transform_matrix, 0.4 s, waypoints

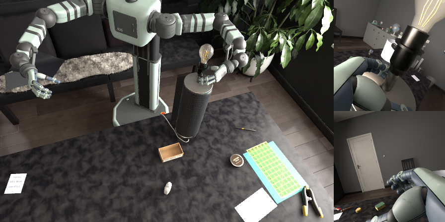R 664 -13 481, -26 90 -35, 90 36 26, 70, tips 13 -2 105, 18 80 106, 3 80 105, -11 81 102. L 269 493 448, 25 -92 -30, -96 -27 2, 65, tips 13 -1 105, 20 -78 106, 5 -78 105, -9 -34 56. Camera 1054 625 1200, -56 -20 -81, -42 90 7
right matrix: -0.361 0.896 -0.257 0.664 0.245 0.357 0.901 -0.013 0.900 0.262 -0.349 0.481; gripper: 0.070; thumb: 0.013 -0.002 0.105; index: 0.018 0.080 0.106; middle: 0.003 0.080 0.105; ring: -0.011 0.081 0.102
left matrix: 0.101 -0.964 0.246 0.269 -0.287 -0.265 -0.920 0.493 0.953 0.022 -0.303 0.448; gripper: 0.065; thumb: 0.013 -0.001 0.105; index: 0.020 -0.078 0.106; middle: 0.005 -0.078 0.105; ring: -0.009 -0.034 0.056

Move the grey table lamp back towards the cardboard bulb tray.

right matrix: -0.361 0.896 -0.257 0.663 0.245 0.357 0.901 -0.013 0.900 0.263 -0.349 0.481; thumb: 0.013 -0.003 0.105; middle: 0.003 0.081 0.105
left matrix: 0.107 -0.963 0.247 0.298 -0.283 -0.267 -0.921 0.494 0.953 0.028 -0.302 0.449; gripper: 0.063; thumb: 0.013 0.000 0.104; index: 0.020 -0.077 0.105; middle: 0.005 -0.075 0.105
